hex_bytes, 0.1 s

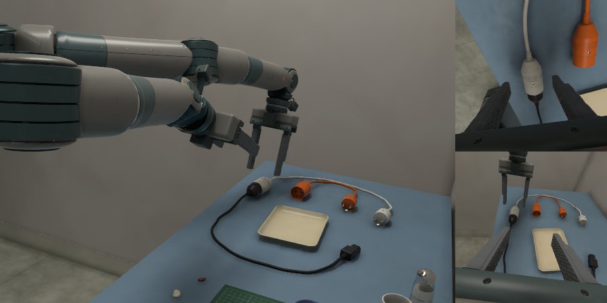R 41 304 1015, 46 50 74, 85 0 -52, 76. L 137 459 1321, -14 97 -22, 85 0 -53, 76. Camera 1330, 2 30 95, 100 -7 0

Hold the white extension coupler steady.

800800800800800800675800800800800800800676
